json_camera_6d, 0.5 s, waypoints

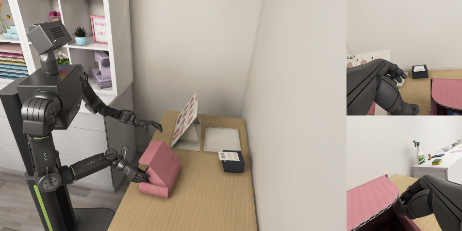R -133 298 1196, 83 36 43, 31 35 -88, 2, tips 15 32 105, 17 49 107, 4 45 105, -10 43 102, -23 41 92. L -101 109 1386, 53 85 -1, -84 52 -13, 55, tips 12 -6 104, 18 -73 105, 3 -73 105, -10 -74 102, -23 -75 92. Base. Camera 979, 3 -87 -50
{"right": {"position": [-0.133, 0.298, 1.196], "rotation": [0.471, -0.863, -0.182, 0.306, 0.354, -0.884], "gripper": 0.002, "thumb": [0.015, 0.032, 0.105], "index": [0.017, 0.049, 0.107], "middle": [0.004, 0.045, 0.105], "ring": [-0.010, 0.043, 0.102], "little": [-0.023, 0.041, 0.092]}, "left": {"position": [-0.101, 0.109, 1.386], "rotation": [0.103, -0.075, -0.992, -0.844, 0.521, -0.127], "gripper": 0.055, "thumb": [0.012, -0.006, 0.104], "index": [0.018, -0.073, 0.105], "middle": [0.003, -0.073, 0.105], "ring": [-0.010, -0.074, 0.102], "little": [-0.023, -0.075, 0.092]}, "base": [0.000, 0.000, 0.000]}

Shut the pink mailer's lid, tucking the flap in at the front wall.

{"right": {"position": [-0.132, 0.299, 1.197], "rotation": [0.469, -0.865, -0.180, 0.312, 0.352, -0.882], "gripper": 0.000, "thumb": [0.010, 0.040, 0.102], "index": [0.017, 0.038, 0.103], "middle": [0.004, 0.044, 0.105], "ring": [-0.010, 0.042, 0.102], "little": [-0.023, 0.041, 0.092]}, "left": {"position": [-0.086, 0.092, 1.332], "rotation": [-0.207, 0.211, -0.955, -0.817, 0.499, 0.287], "gripper": 0.054, "thumb": [0.012, -0.006, 0.104], "index": [0.018, -0.073, 0.105], "middle": [0.003, -0.073, 0.105], "ring": [-0.010, -0.074, 0.102], "little": [-0.023, -0.075, 0.092]}, "base": [0.000, 0.000, 0.000]}
